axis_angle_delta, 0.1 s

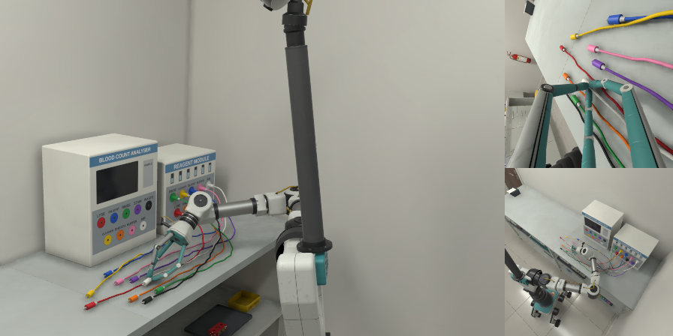R 530 -221 925, 32 72 -61, -25 -56 -79, 2, tips 0 -6 198, 8 1 199, -8 4 199. Base. Camera -2 1280 1660, 15 -96 -23, -98 -17 6

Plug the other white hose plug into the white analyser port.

position: -0.2 -0.5 2.2; gripper: 0.0; thumb: 0.0 0.3 -0.1; index: -1.0 -0.3 -0.4; middle: 0.9 -0.5 -0.3
base: 0.0 0.0 0.0
